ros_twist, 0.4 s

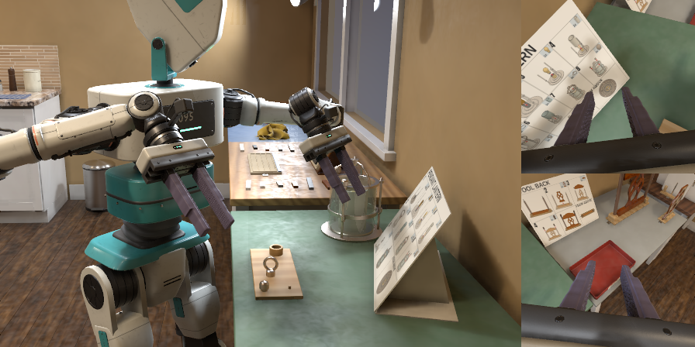R 562 -292 342, 76 -6 -64, -7 -100 0, 42. L 504 224 263, 58 4 -81, -13 -98 -14, 46. Base. Camera 1220 -905 682, -65 71 -27, 74 67 1

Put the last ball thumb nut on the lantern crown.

right_twist: {linear: {x: -0.001, y: 0.000, z: 0.000}, angular: {x: 0.00, y: 0.00, z: 0.00}}
right_gripper: {position: 0.042}
left_twist: {linear: {x: -0.124, y: -0.138, z: -0.160}, angular: {x: 0.20, y: 0.54, z: -0.45}}
left_gripper: {position: 0.046}
cmd_vel: {linear: {x: 0.000, y: 0.000}, angular: {z: 0.000}}
